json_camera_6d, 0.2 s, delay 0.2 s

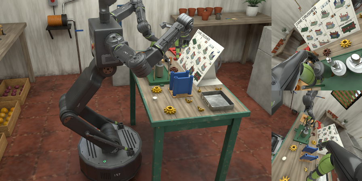R 228 -202 1335, -2 87 50, 18 -49 85, 96, tips 15 -12 123, 24 105 124, 6 106 125, -10 41 66, -22 39 60. L 145 -272 1773, -1 86 51, -88 23 -41, 48, tips 15 -14 125, 24 -76 126, 6 -77 126, -10 -43 56, -22 -42 51. Base. Camera 1615, 0 -86 -50
{"right": {"position": [0.228, -0.202, 1.335], "rotation": [-0.984, -0.102, 0.144, 0.175, -0.488, 0.855], "gripper": 0.096, "thumb": [0.015, -0.012, 0.123], "index": [0.024, 0.105, 0.124], "middle": [0.006, 0.106, 0.125], "ring": [-0.010, 0.041, 0.066], "little": [-0.022, 0.039, 0.060]}, "left": {"position": [0.145, -0.272, 1.773], "rotation": [0.467, 0.450, -0.761, -0.884, 0.230, -0.407], "gripper": 0.048, "thumb": [0.015, -0.014, 0.125], "index": [0.024, -0.076, 0.126], "middle": [0.006, -0.077, 0.126], "ring": [-0.010, -0.043, 0.056], "little": [-0.022, -0.042, 0.051]}, "base": [0.000, 0.000, 0.000]}

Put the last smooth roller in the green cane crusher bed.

{"right": {"position": [0.228, -0.202, 1.335], "rotation": [-0.984, -0.101, 0.144, 0.175, -0.488, 0.855], "gripper": 0.096, "thumb": [0.015, -0.012, 0.123], "index": [0.023, 0.106, 0.124], "middle": [0.006, 0.106, 0.125], "ring": [-0.010, 0.041, 0.066], "little": [-0.021, 0.039, 0.059]}, "left": {"position": [0.144, -0.259, 1.773], "rotation": [0.465, 0.449, -0.762, -0.885, 0.230, -0.404], "gripper": 0.034, "thumb": [0.017, -0.051, 0.115], "index": [0.022, -0.058, 0.122], "middle": [0.005, -0.057, 0.119], "ring": [-0.011, -0.043, 0.056], "little": [-0.021, -0.041, 0.051]}, "base": [0.000, 0.000, 0.000]}
